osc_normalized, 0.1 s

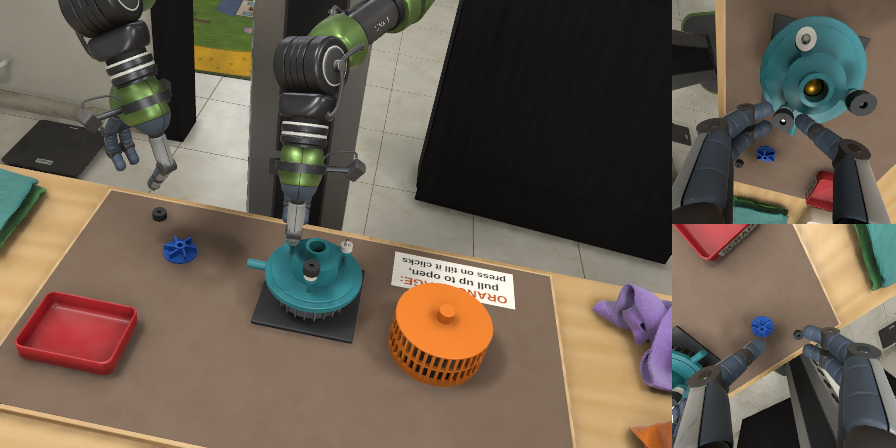R 393 -288 173, -8 -9 -99, -69 -71 12, 40, tips 0 -29 145, 12 28 147, -12 28 147. L 460 -68 130, -10 1 -99, 99 -12 -10, 25, tips 0 21 146, 12 -20 146, -12 -21 146. Base. Camera 1149 -153 740, -74 16 -65, 10 99 12

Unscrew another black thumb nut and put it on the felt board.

[0.000, 0.000, 0.000, 0.000, 0.000, 0.000, 0.34, 0.000, 0.000, 0.000, 0.000, 0.000, 0.000, 0.000, 0.000, 0.000, -0.001, -0.002, 0.001, 0.000, -0.001, 0.007, 0.83, 0.000, 0.015, -0.006, 0.000, -0.015, -0.003, 0.000, -0.019, -0.003, 0.000, 0.000, 0.000]
